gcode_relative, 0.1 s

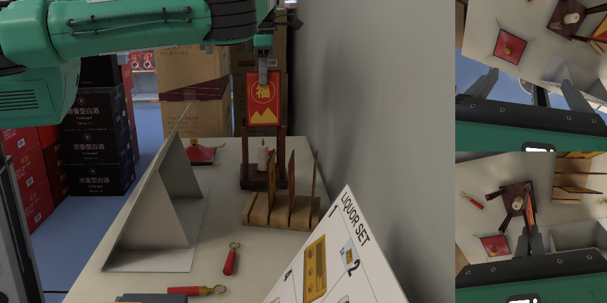R 631 17 326, 0 0 -100, -25 -97 0, 3. L 508 215 398, 0 0 -100, 0 -100 0, 110. Base. Camera 321 -1038 528, 18 92 -35, 98 -20 -4

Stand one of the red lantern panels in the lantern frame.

T1 G91 G1 X0.0 Y0.7 Z-6.5 A0.0 B0.0 C0.0 S0.4
